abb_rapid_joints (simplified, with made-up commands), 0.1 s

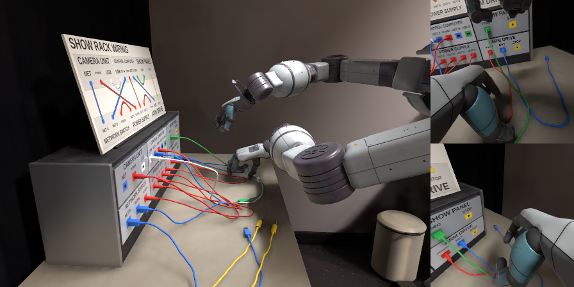R joints 128 69 -105 112 45 -77 129, 782 -444 1003, 44 17 -88, 36 -93 0, 21, tips 24 29 133, 25 87 135, 9 54 92. L joints 94 -9 -92 81 14 -82 114, 690 -410 828, 24 -33 -91, -96 -22 -17, 44, tips 23 -14 153, 21 -105 155, 8 -54 93. Torso joints 422. Base. Camera 691 762 1275, 9 -96 -26, -100 -9 -1
T_ROB_R: MoveAbsJ [127.6,69.3,-105.3,111.6,44.8,-76.6,129.2], v10, fine, tool0;
T_ROB_R: g_MoveTo 21.3;
T_ROB_R: Set_thumb [24.0,28.8,133.2];
T_ROB_R: Set_index [25.0,87.1,135.4];
T_ROB_R: Set_middle [8.9,54.0,92.3];
T_ROB_L: MoveAbsJ [93.8,-9.4,-91.8,81.1,14.3,-82.5,114.4], v10, fine, tool0;
T_ROB_L: g_MoveTo 44.4;
T_ROB_L: Set_thumb [22.8,-14.4,153.1];
T_ROB_L: Set_index [20.9,-104.5,154.5];
T_ROB_L: Set_middle [8.3,-54.0,92.7];
Set_torso [422.3];
Set_base [0.0,0.0,0.0];

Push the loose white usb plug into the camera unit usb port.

T_ROB_R: MoveAbsJ [127.5,69.3,-105.4,111.6,44.8,-76.5,129.2], v20, fine, tool0;
T_ROB_R: g_MoveTo 21.4;
T_ROB_R: Set_thumb [24.4,28.5,133.1];
T_ROB_R: Set_index [25.1,86.6,135.5];
T_ROB_R: Set_middle [8.9,54.4,91.9];
T_ROB_L: MoveAbsJ [92.8,-9.9,-92.3,82.6,13.1,-84.4,115.2], v150, fine, tool0;
T_ROB_L: g_MoveTo 47.4;
T_ROB_L: Set_thumb [21.6,-11.5,153.0];
T_ROB_L: Set_middle [8.0,-54.0,92.3];
Set_base [0.0,-0.1,0.0];
